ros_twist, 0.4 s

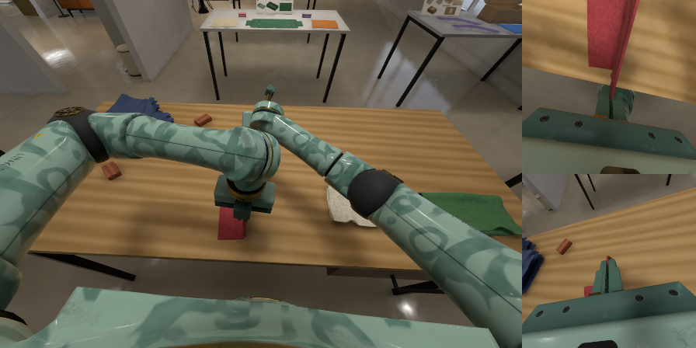R 673 68 1001, 77 21 -61, 17 -98 -13, 3. L 310 65 1007, -1 12 -99, -1 -99 -12, 3. Base. Camera 122 6 1420, 60 5 -80, 8 -100 0

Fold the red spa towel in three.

right_twist: {linear: {x: 0.001, y: -0.077, z: -0.072}, angular: {x: 0.07, y: 0.09, z: -0.05}}
right_gripper: {position: 0.004}
left_twist: {linear: {x: -0.002, y: -0.079, z: -0.073}, angular: {x: 0.07, y: 0.01, z: 0.03}}
left_gripper: {position: 0.004}
cmd_vel: {linear: {x: 0.000, y: 0.000}, angular: {z: 0.000}}
